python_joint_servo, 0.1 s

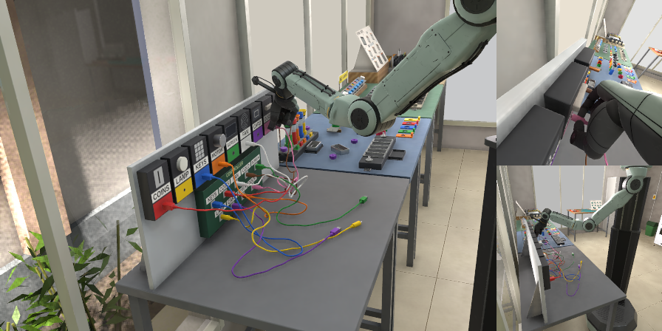R joints 71 39 70 -22 -78 70, 282 -727 1055, 30 -18 -93, -70 -71 -9, 0, tips 23 42 128, 25 68 130, 8 54 76, -13 52 67. Torso joints 778. Base. Camera 825 768 1550, -26 -89 -36, -95 31 -8
arm.servo_j([1.231, 0.680, 1.214, -0.376, -1.367, 1.227])
arm.gripper.move(0.000)
arm.move_thumb(0.023, 0.042, 0.128)
arm.move_index(0.025, 0.068, 0.130)
arm.move_middle(0.008, 0.054, 0.076)
arm.move_ring(-0.013, 0.052, 0.067)
torso.move(0.778)
base.move(0.000, 0.000, 0.000)

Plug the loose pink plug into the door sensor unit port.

arm.servo_j([1.215, 0.699, 1.179, -0.392, -1.349, 1.262])
arm.move_thumb(0.027, 0.063, 0.116)
arm.move_index(0.030, 0.047, 0.116)
